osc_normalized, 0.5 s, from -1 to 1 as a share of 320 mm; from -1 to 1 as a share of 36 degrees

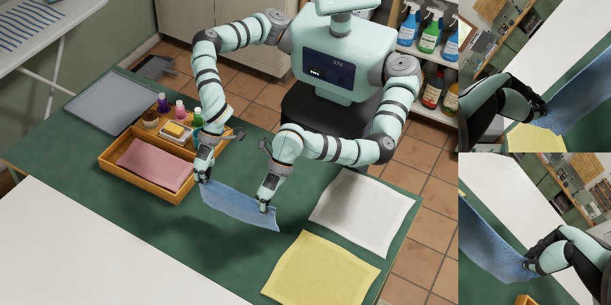R 695 -98 192, 0 0 -100, 100 5 0, 0, tips 13 29 105, 18 41 105, 5 41 104. L 687 91 192, 1 0 -100, -100 -4 -1, 1, tips 12 -30 105, 19 -42 106, 4 -44 106. Base. Camera 1425 479 1333, -56 -37 -74, -54 84 -2

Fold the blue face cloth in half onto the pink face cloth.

[0.000, 0.009, 0.001, 0.000, 0.000, 0.000, 1.00, 0.000, 0.000, 0.000, 0.000, 0.000, 0.000, 0.000, 0.000, 0.000, 0.000, 0.009, -0.001, -0.005, 0.000, 0.000, 1.00, 0.000, 0.000, 0.000, 0.000, 0.000, 0.000, 0.000, 0.000, 0.000, 0.000, -0.042, 0.000]
